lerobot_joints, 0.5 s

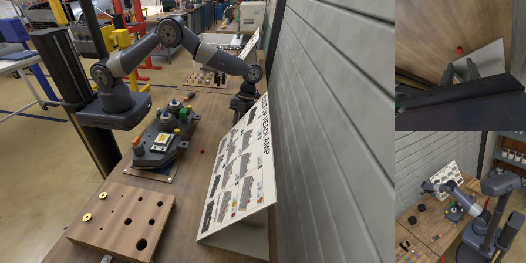R joints -2 67 43 -19 77 -66, 668 -50 929, -10 -32 -94, 96 -28 0, 33. Torso joints 561. Base. Camera 649 -701 1417, -20 76 -63, 97 23 -3
{"j1.pos": -2.0, "j2.pos": 67.2, "j3.pos": 43.2, "j4.pos": -19.2, "j5.pos": 76.9, "j6.pos": -66.0, "grip.pos": 30, "t1.pos": 561.1, "forward.pos": 0.0, "left.pos": 0.0, "turn_left.pos": 0.0}

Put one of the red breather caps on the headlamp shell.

{"j1.pos": -1.9, "j2.pos": 69.1, "j3.pos": 42.3, "j4.pos": -19.3, "j5.pos": 76.0, "j6.pos": -65.3, "grip.pos": 30, "t1.pos": 561.1, "forward.pos": 0.2, "left.pos": 0.1, "turn_left.pos": 0.0}
